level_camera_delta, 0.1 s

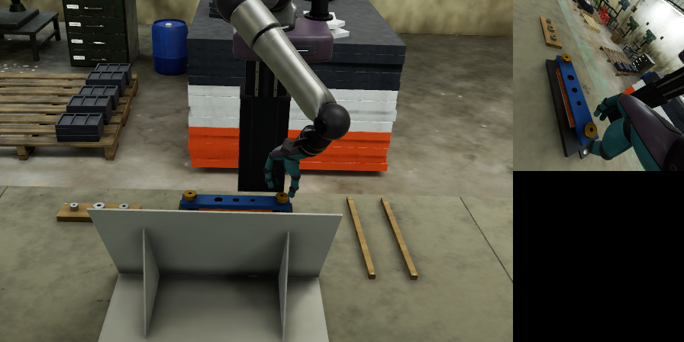R 86 676 1115, 0 100 0, -67 0 74, 44, tips 15 17 124, 24 76 125, 6 76 125, -10 40 66, -22 39 60. Base. Camera 771, 2 49 87, 100 -4 0

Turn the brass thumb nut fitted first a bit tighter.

R503521500500498500499t500500500i500500500m500500500r500500500l500500500 B500500500
